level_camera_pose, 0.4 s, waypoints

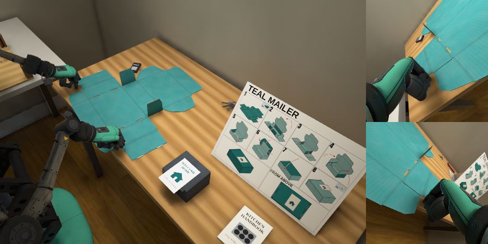R -247 828 648, 17 98 -4, 81 -12 57, 0, tips 21 44 80, 17 48 124, 6 43 74, -10 40 66, -22 38 60. L -493 830 1003, 3 98 18, -82 13 -56, 0, tips 21 -44 80, 18 -48 125, 7 -44 74, -10 -40 66, -22 -39 60. Base. Camera 848, 0 73 69, 100 0 0
R438707412517598496581488557000t500500500i500500500m500500500r500500500l500500500 L377707501503598518418513444000t500500500i500500500m500500500r500500500l500500500 B500500500

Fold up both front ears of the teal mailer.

R436708416516599496581489557000 L379709497504599517418513444000t500499499
